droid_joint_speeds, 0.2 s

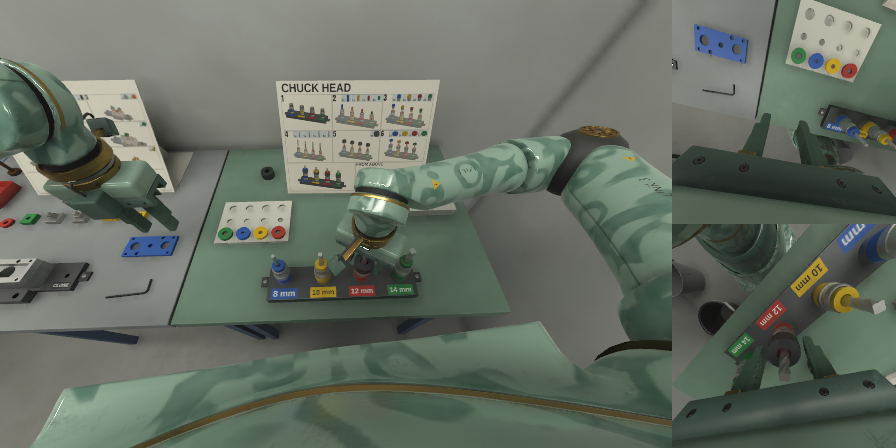R joints 80 31 -94 131 -142 109 100, 303 -91 106, 0 0 -100, 58 81 0, 51. L joints 85 65 -73 126 133 -122 100, 372 275 216, 0 0 -100, -6 -100 0, 37. Torso joints 380. Base. Camera 121 -9 544, 54 -7 -84, -12 -99 0

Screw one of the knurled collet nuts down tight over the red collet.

[0.33, -0.04, -0.33, 0.01, 0.29, -0.39, -1.67, 0.53, 0.00, 0.00, 0.00, 0.00, 0.00, 0.00, 0.00, 0.66, 0.000, 0.000, 0.000, 0.00]
